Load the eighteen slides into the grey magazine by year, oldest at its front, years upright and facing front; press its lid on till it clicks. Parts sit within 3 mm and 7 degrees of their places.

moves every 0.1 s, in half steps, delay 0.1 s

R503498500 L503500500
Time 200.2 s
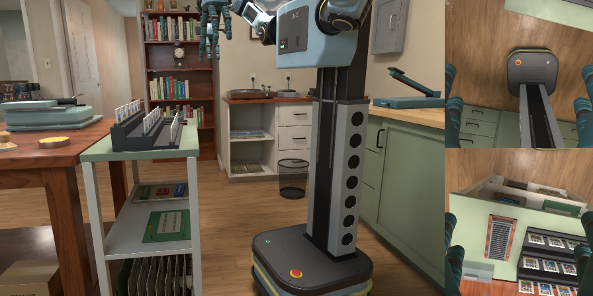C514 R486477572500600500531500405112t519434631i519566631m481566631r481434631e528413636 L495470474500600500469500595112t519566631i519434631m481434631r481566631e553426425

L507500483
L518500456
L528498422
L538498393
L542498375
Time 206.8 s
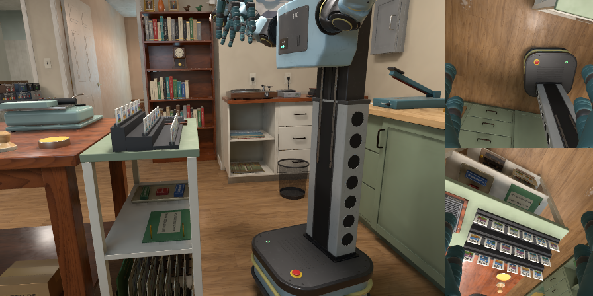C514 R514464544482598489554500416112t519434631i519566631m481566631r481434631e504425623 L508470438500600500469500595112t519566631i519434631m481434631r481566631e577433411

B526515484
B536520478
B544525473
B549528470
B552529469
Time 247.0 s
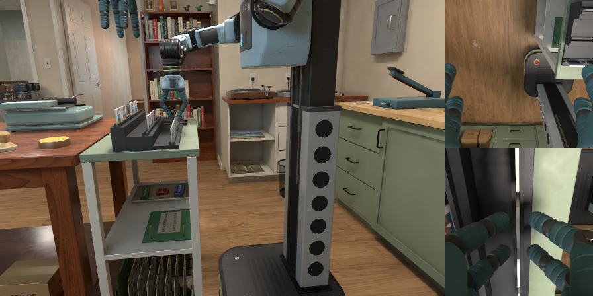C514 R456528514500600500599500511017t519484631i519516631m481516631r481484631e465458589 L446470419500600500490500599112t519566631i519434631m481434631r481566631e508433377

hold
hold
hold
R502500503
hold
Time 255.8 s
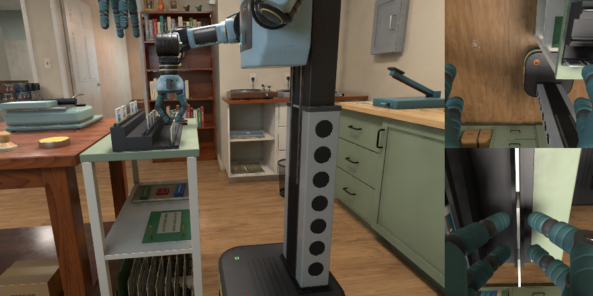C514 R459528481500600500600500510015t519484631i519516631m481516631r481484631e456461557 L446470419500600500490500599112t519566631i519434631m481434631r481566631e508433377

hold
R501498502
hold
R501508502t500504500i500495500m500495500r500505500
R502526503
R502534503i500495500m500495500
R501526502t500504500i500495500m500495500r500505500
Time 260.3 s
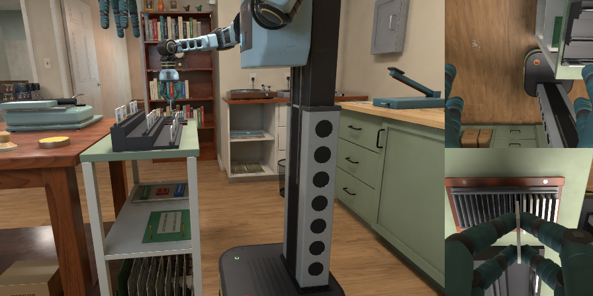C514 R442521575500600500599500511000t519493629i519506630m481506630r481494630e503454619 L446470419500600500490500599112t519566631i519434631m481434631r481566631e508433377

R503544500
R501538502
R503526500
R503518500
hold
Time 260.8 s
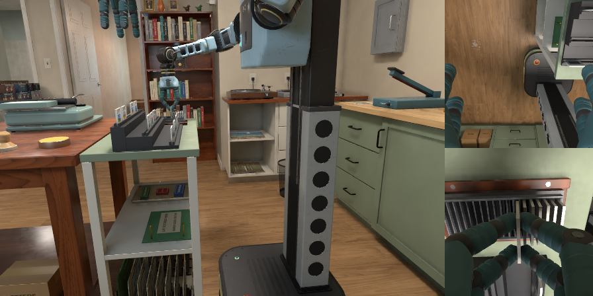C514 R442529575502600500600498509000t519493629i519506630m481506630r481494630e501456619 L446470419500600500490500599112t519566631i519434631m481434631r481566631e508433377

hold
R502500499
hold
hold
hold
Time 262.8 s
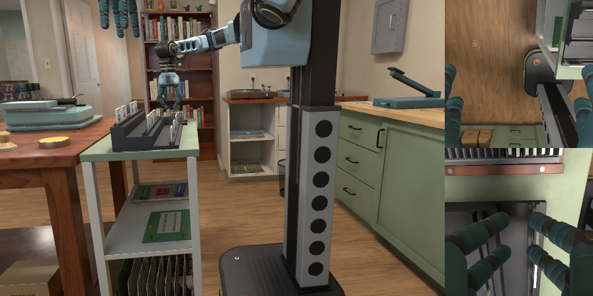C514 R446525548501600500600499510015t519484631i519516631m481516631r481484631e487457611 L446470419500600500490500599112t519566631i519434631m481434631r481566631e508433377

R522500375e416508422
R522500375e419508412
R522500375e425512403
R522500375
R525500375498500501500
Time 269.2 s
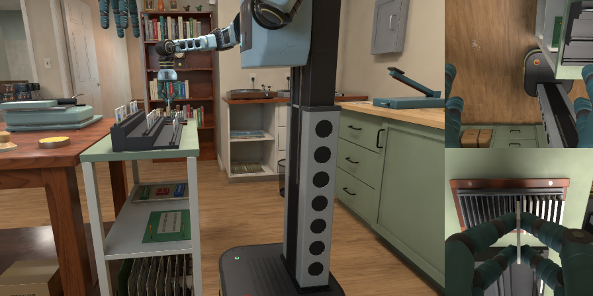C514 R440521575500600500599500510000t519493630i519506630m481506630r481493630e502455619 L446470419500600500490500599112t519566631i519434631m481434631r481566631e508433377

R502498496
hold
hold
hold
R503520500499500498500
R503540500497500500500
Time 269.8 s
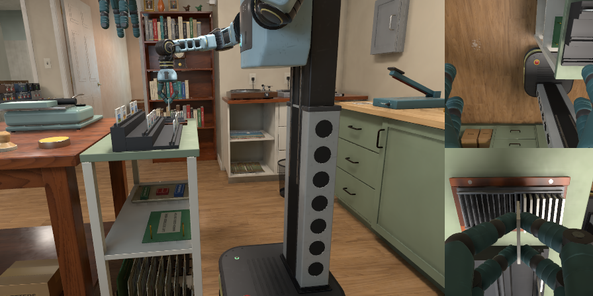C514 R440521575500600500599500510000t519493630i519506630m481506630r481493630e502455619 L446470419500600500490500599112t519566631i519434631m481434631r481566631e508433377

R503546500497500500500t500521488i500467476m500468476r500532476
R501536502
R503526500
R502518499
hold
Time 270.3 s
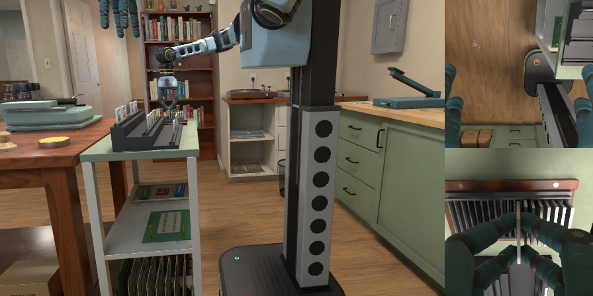C514 R440529575501600499599500510000t519493630i519506630m481506630r481493630e501456618 L446470419500600500490500599112t519566631i519434631m481434631r481566631e508433377

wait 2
R503500500t500516491i500474483m500474483r500525483
Rt500506498i500490496m500491496r500509496
Rt500499500i500501500m500501500r500499500
R502496496t500497500i500503500m500503500r500497500
R504482485t500495500i500505500m500505500r500495500
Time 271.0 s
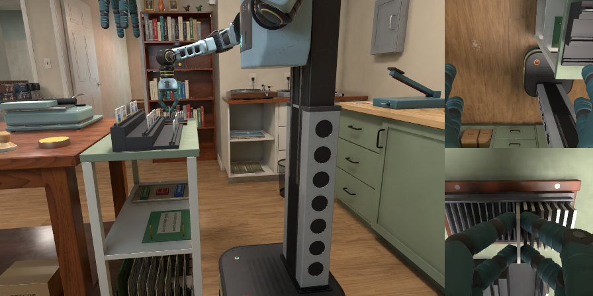C514 R440531575500600499599500510000t519492631i519508631m481508631r481491631e501457618 L446470419500600500490500599112t519566631i519434631m481434631r481566631e508433377

R509468467t500493500i500508500m500508500r500493500
R516466433e471492491
R523474401
R527486381i500502500m500502500
R529494375
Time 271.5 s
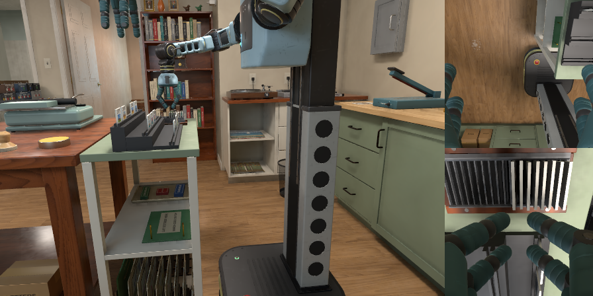C514 R443525562500600499599500510015t519484631i519516631m481516631r481484631e497456617 L446469419500600500490500599112t519566631i519434631m481434631r481566631e508433377

R531500373500500500500
R531502373
R531502373
R531500373e417510424
R531500373
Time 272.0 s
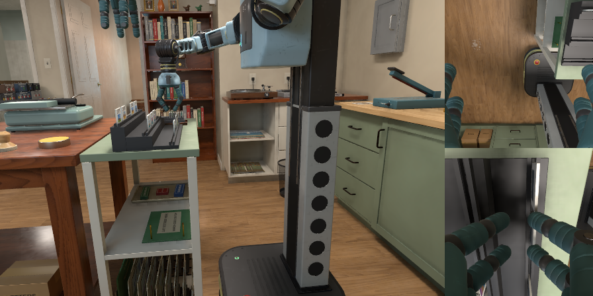C514 R449525534500600500599500510016t519484631i519516631m481516631r481484631e480459606 L446470419500600500490500599112t519566631i519434631m481434631r481566631e508433377

R529502375500500500500
R529504375
R529504377
R525508397
R521512422
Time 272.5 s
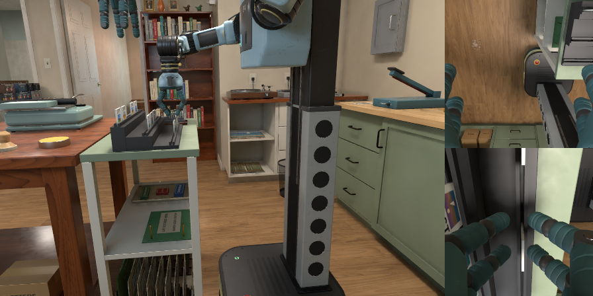C514 R456526506500600501599500510016t519484631i519516631m481516631r481484631e463462584 L446470419500600500490500599112t519566631i519434631m481434631r481566631e508433377

R512510455
R506506481
hold
hold
hold
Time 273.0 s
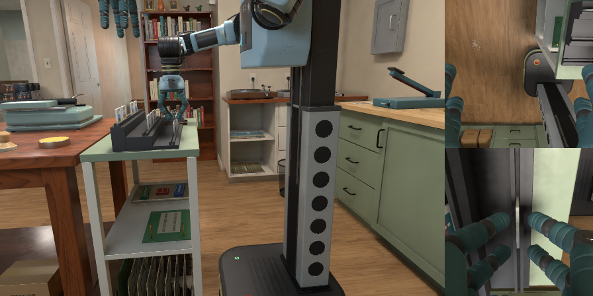C514 R458528498500600500599500510016t519484631i519516631m481516631r481484631e460464574 L446470419500600500490500599112t519566631i519434631m481434631r481566631e508433377

hold
hold
R501498504
hold
hold
hold
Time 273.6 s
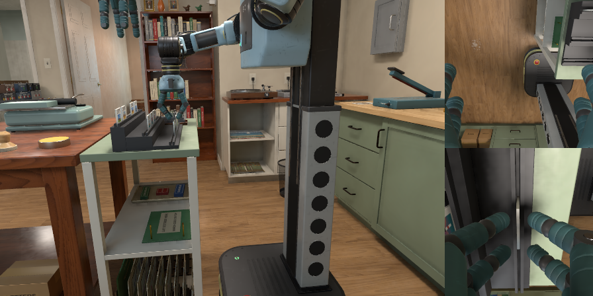C514 R457528498500600500599500510016t519484631i519516631m481516631r481484631e460464574 L446470419500600500490500599112t519566631i519434631m481434631r481566631e508433377

R501518502t500504500i500495500m500496500r500504500
R501534502
R502534503i500495500m500496500
R502522503t500504500i500495500m500496500r500504500
Ri500495500m500496500r500504500
R501498502t500504500i500495500m500496500r500504500
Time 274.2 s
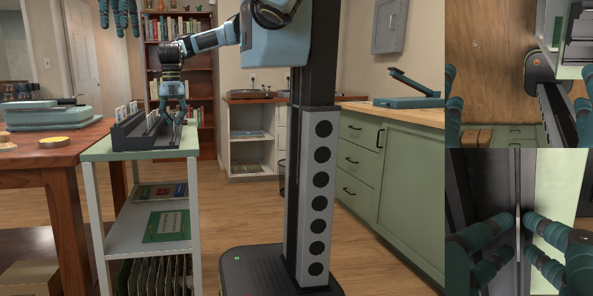C514 R457533498500600500599500510006t519488631i519511631m481512631r481488631e460467574 L446470419500600500490500599112t519566631i519434631m481434631r481566631e508433377

R501470502t500504500i500495500m500496500r500504500
R501442504t500499500i500500499m500496500r500504500
R496422525t500501500i500497499m500499500r500501500
R491420550t500509495i500483491m500486493r500514493
R481438581t500519490i500471483m500474484r500526484
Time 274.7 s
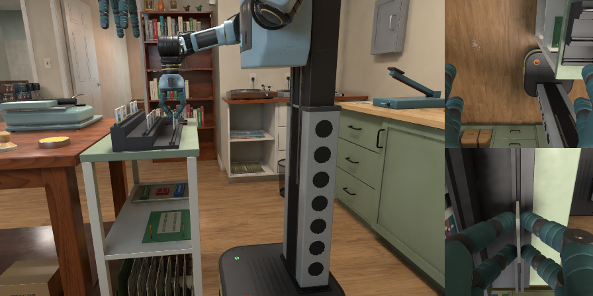C514 R457525499500600500599500510001t519490631i519508631m481509631r481491631e460463576 L446470419500600500490500599112t519566631i519434631m481434631r481566631e508433377

R477464606t500524486i500466475m500467476r500533476e544470594
R473486622
R472496627t500522487
R472502627
R472504627
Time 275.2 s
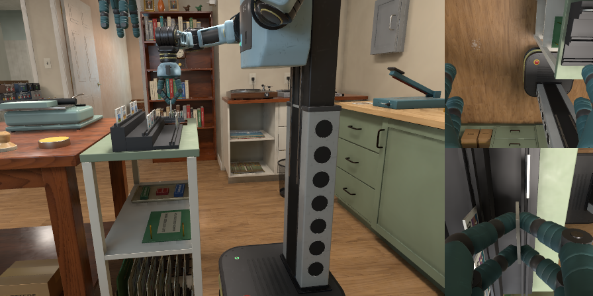C514 R451517521500600499599500510000t519493630i519505631m481506630r481494630e470457596 L446470419500600500490500599112t519566631i519434631m481434631r481566631e508433377

R471506625
R471504625
R471504625
R471504625
R472506624
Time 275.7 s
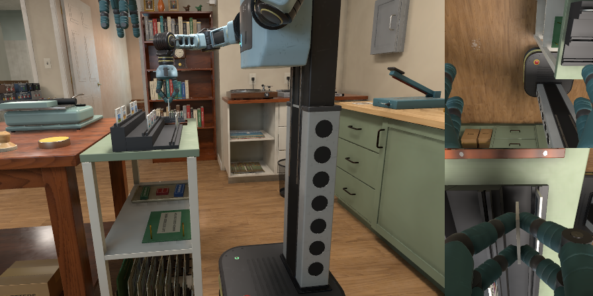C514 R444518549500600499599500510000t519493630i519505631m481506630r481494630e488456612 L446470419500600500490500599112t519566631i519434631m481434631r481566631e508433377

R474508620
R479512600
R484514572
R491510540
hold
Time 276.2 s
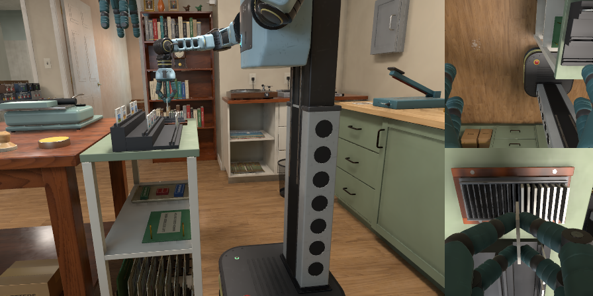C514 R438520573500600499599500510000t519493630i519505631m481506630r481494630e500455618 L446469419500600500490500599112t519566631i519434631m481434631r481566631e508433377

hold
hold
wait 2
R502498496
hold
hold
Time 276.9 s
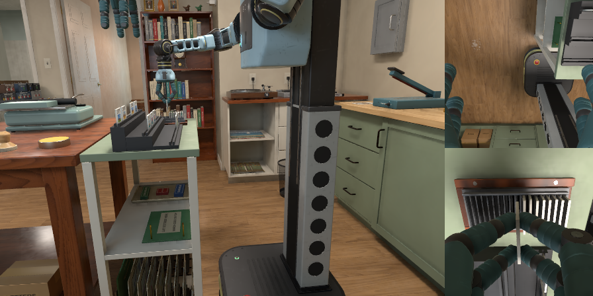C514 R438521575500600500599500510000t519493630i519505631m481506630r481494630e500455618 L446470419500600500490500599112t519566631i519434631m481434631r481566631e508433377

hold
hold
R503520500
R503540500499502498500
R503546500
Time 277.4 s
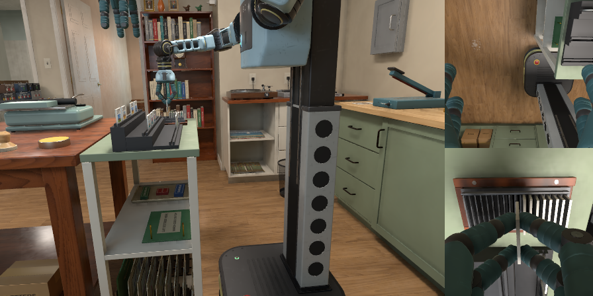C514 R438523575500600500599500510000t519493630i519505631m481506630r481494630e500455618 L446470419500600500490500599112t519566631i519434631m481434631r481566631e508433377

R503538500
R503526500500502500500
R503518500
hold
hold
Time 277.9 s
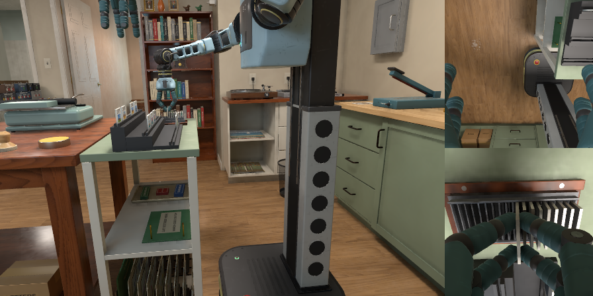C514 R438530575501600499600499509000t519493630i519505631m481506630r481494630e499457618 L446470419500600500490500599112t519566631i519434631m481434631r481566631e508433377

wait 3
R502500499t500511494i500482490m500482490r500518490
Rt500501500i500501500m500501500r500501500
Rt500498500i500502500m500502500r500498500
R502498496t500496500i500504500m500504500r500496500
R501488480t500493500i500508500m500506500r500493500
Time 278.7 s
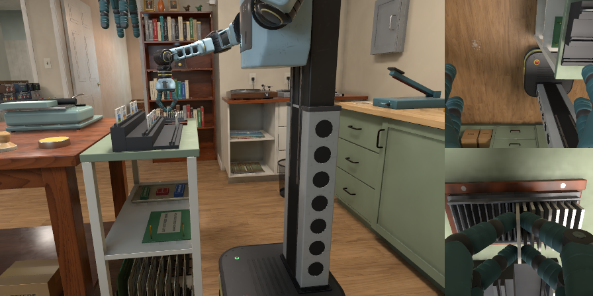C514 R438531575501600499600499509000t519491630i519508631m481509631r481492631e499457618 L446470419500600500490500599112t519566631i519434631m481434631r481566631e508433377

R496476456t500492500i500509499m500507500r500493500e473494490
R491468421t500496501i500506500e450496477
R487466394e432498465
R484468377e417502451
R485472371500498500500
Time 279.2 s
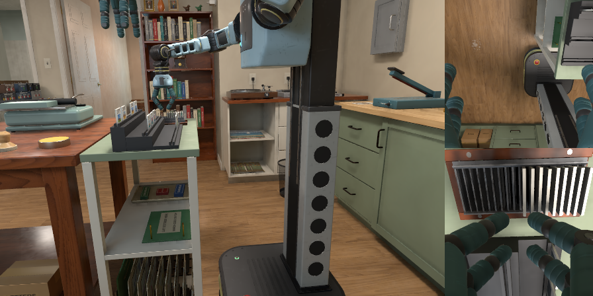C514 R436526563501600500600499509016t519484631i519516631m481516631r481485631e491457614 L446469419500600500490500599112t519566631i519434631m481434631r481566631e508433377

R484472369
R487472370
R484472369
R486474368500500503500
R484474369
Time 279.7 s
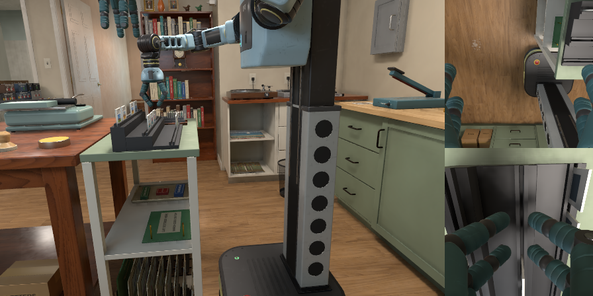C514 R433520534502600500600498510016t519484631i519516631m481516631r481484631e472458599 L446470419500600500490500599112t519566631i519434631m481434631r481566631e508433377

R485472371
R485472371e446490389
R485474371e455488383
R485474371e464488379
R485474371e474486376
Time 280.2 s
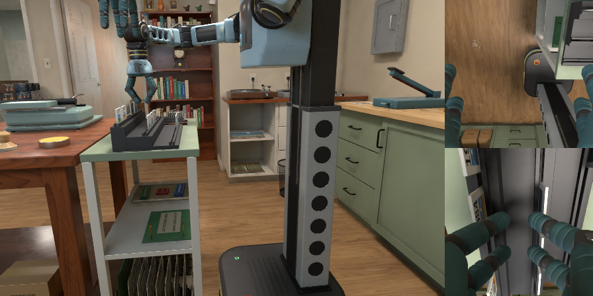C514 R429514505501600501600499510016t519484631i519516631m481516631r481484631e459456575 L446470419500600500490500599112t519566631i519434631m481434631r481566631e508433377

R484472372e486486375
R484474372497498502500e497490370
R484482372
R484492377
R488514403500500503500
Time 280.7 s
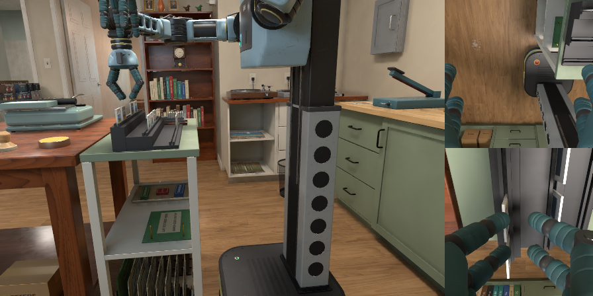C514 R425509475501600500599499510016t519484631i519516631m481516631r481484631e456454545 L446469419500600500490500599112t519566631i519434631m481434631r481566631e508433377

R492530437
R495528472
R497516492
hold
hold
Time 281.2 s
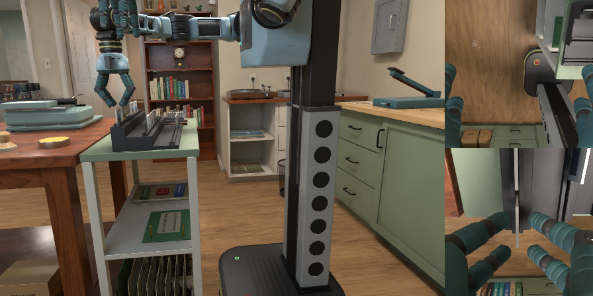C514 R424513461501600501599499510016t519484631i519516631m481516631r481484631e461455528 L446470419500600500490500599112t519566631i519434631m481434631r481566631e508433377

hold
hold
hold
R502498506
R500498507
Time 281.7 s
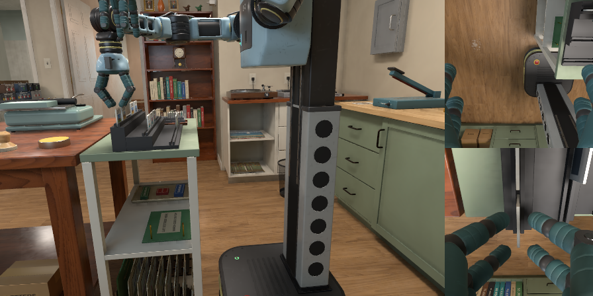C514 R424513461500600500599500510016t519484631i519516631m481516631r481484631e461455528 L446470419500600500490500599112t519566631i519434631m481434631r481566631e508433377

hold
hold
hold
R502518503t500505500i500495500m500496500r500504500
R503534505
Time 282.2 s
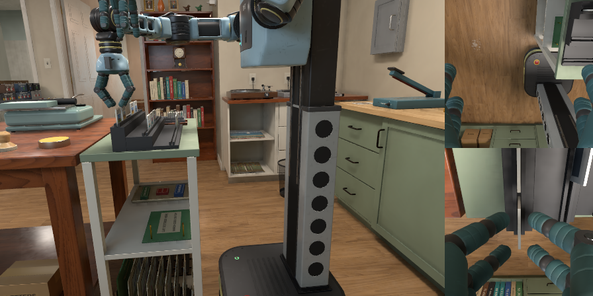C514 R423513461500600500599500510016t519484631i519516631m481516631r481484631e461455528 L446470419500600500490500599112t519566631i519434631m481434631r481566631e508433377

R503534505t500505500i500495500
R502520503t500505500i500495500m500496501r500504501
Rt500505500i500495500m500496501r500504501
R504496502t500505500i500495500m500496500r500504500
R504470502t500501500i500499500m500494500r500505500
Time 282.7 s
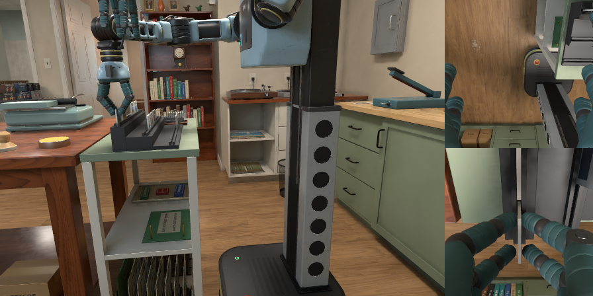C514 R423518461500600500599500510001t519492631i519509631m481510631r481490631e461458528 L446470419500600500490500599112t519566631i519434631m481434631r481566631e508433377

R503440505t500501499i500499499m500496499
R503410515t500510495i500485493m500486494r500514494
R506398533t500519489i500472483m500474484r500526484
R509414565t500524485i500464475m500466475r500534475
R513444598
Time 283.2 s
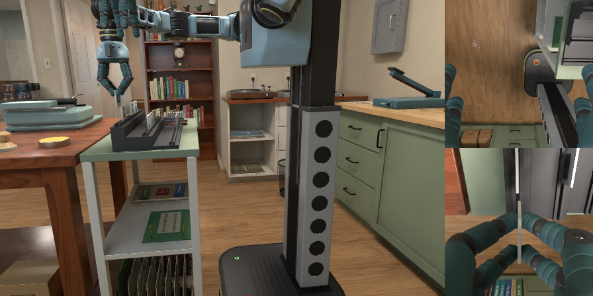C514 R424503464500600500599500510000t519494630i519508631m481507631r481494631e460451532 L446470419500600500490500599112t519566631i519434631m481434631r481566631e508433377

R517480622i500466475r500532476
R518508634
R519524636
R518532634
R520534633
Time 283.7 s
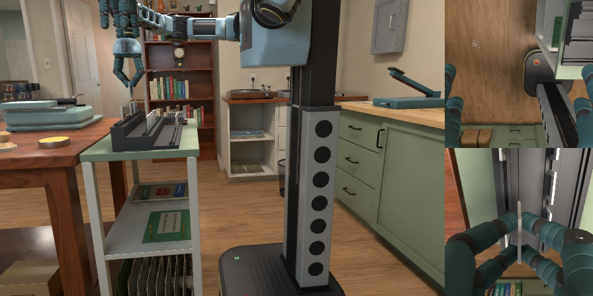C514 R426501491499600499599501510000t519495630i519507631m481507631r481494631e456450559 L446470419500600500490500599112t519566631i519434631m481434631r481566631e508433377

R519534636
R519534636
R519532636
R518532634
R518532634
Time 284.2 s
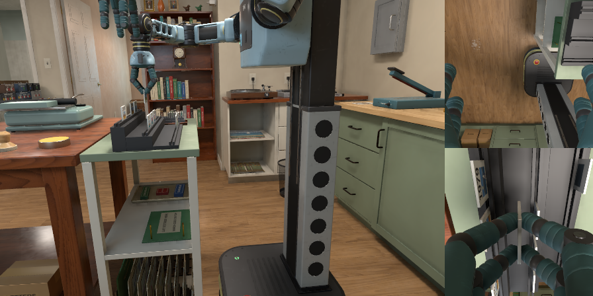C514 R430508520499600499599501510000t519495630i519507631m481507631r481494631e464454586 L446470419500600500490500599112t519566631i519434631m481434631r481566631e508433377

R518534634
R520534633
R520532633
R518530631
R518530631
